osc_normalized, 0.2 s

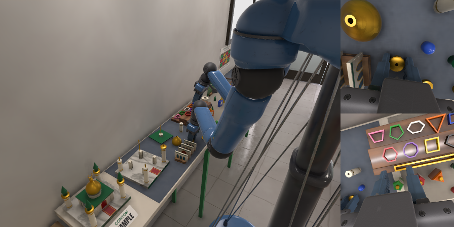R 506 -351 162, 33 -2 -94, -6 -100 0, 34. L 422 -143 19, 18 -1 -98, -5 -100 0, 28. Base. Camera -12 735 754, 48 -72 -50, -84 -55 -1

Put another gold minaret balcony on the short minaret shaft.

[0.001, 0.031, 0.016, 0.000, 0.000, 0.000, 0.28, 0.012, 0.029, 0.171, 0.000, 0.000, 0.000, 1.00, 0.000, 0.000, 0.000]
